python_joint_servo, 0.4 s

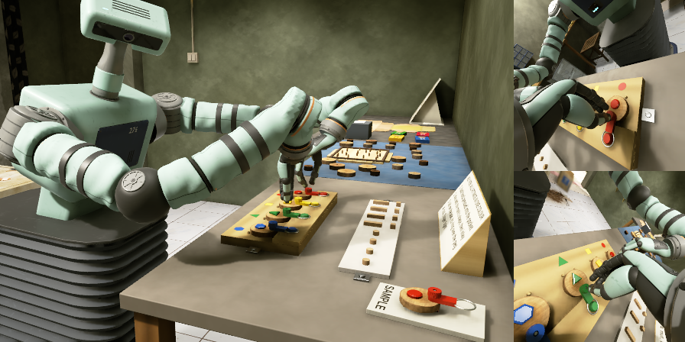R joints 89 31 -28 71 134 -124 -10, 599 -39 867, 0 0 -100, -30 95 0, 4, tips 13 31 104, 20 48 106, 5 48 105. L joints 96 44 -49 62 163 -135 -36, 600 129 859, 0 0 -100, 67 74 0, 7, tips 13 -31 104, 20 -48 105, 6 -53 108. Torso joints 91. Base. Camera 852 -848 1118, -36 91 -23, 93 37 1
right.servo_j([1.554, 0.533, -0.487, 1.243, 2.339, -2.168, -0.178])
right.gripper.move(0.004)
right.move_thumb(0.013, 0.031, 0.104)
right.move_index(0.020, 0.048, 0.106)
right.move_middle(0.005, 0.048, 0.105)
left.servo_j([1.683, 0.765, -0.848, 1.079, 2.851, -2.349, -0.629])
left.gripper.move(0.007)
left.move_thumb(0.013, -0.031, 0.104)
left.move_index(0.020, -0.048, 0.105)
left.move_middle(0.006, -0.053, 0.108)
torso.move(0.091)
base.move(0.000, 0.000, 0.000)

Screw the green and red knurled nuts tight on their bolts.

right.servo_j([1.554, 0.534, -0.487, 1.245, 2.340, -2.168, -0.177])
right.move_index(0.020, 0.048, 0.105)
right.move_middle(0.005, 0.048, 0.106)
left.servo_j([1.689, 0.756, -0.817, 1.072, 2.870, -2.396, -0.583])
left.gripper.move(0.005)
left.move_middle(0.005, -0.048, 0.105)
